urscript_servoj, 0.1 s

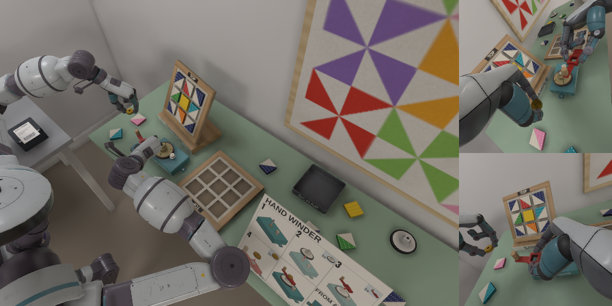R joints 112 23 -75 134 33 -79 129, 560 223 168, 5 77 -64, 100 -7 0, 13, tips 21 34 152, 23 81 154, 9 55 79. L joints -1 90 54 121 102 -68 -5, 590 407 187, 1 0 -100, -80 60 0, 12, tips 22 -35 153, 23 -79 155, 9 -56 78. Torso joints 291. Base. Camera 423 -568 1099, 33 48 -81, 80 -60 -2
servoj([1.9525, 0.4008, -1.3175, 2.3429, 0.5790, -1.3860, 2.2467]) # right
rq_move(226) # right
set_thumb([0.021, 0.034, 0.152]) # right
set_index([0.023, 0.081, 0.154]) # right
set_middle([0.009, 0.055, 0.079]) # right
servoj([-0.0128, 1.5707, 0.9408, 2.1104, 1.7815, -1.1863, -0.0878]) # left
rq_move(229) # left
set_thumb([0.022, -0.035, 0.153]) # left
set_index([0.023, -0.079, 0.155]) # left
set_middle([0.009, -0.056, 0.078]) # left
set_torso([0.291])
set_base([0.000, 0.000, 0.0000])

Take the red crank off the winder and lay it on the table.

servoj([1.9808, 0.2288, -1.4391, 2.3790, 0.4303, -1.7451, 2.5344]) # right
rq_move(255) # right
set_thumb([0.023, 0.048, 0.149]) # right
set_index([0.025, 0.066, 0.150]) # right
servoj([-0.0123, 1.5705, 0.9412, 2.1093, 1.7822, -1.1863, -0.0890]) # left
rq_move(255) # left
set_thumb([0.023, -0.047, 0.150]) # left
set_index([0.025, -0.067, 0.151]) # left
set_middle([0.009, -0.055, 0.079]) # left
set_base([0.000, 0.000, 0.0001])
